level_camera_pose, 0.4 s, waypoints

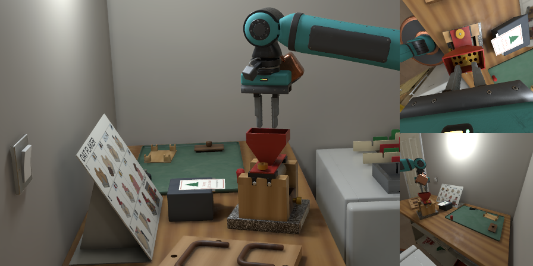R 141 372 1530, 0 100 1, -95 0 30, 25. Base. Camera 616, -1 25 97, 100 5 0
R535593633500600501405500530025 B500500500

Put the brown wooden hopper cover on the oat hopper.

R526599671500600501400500498025
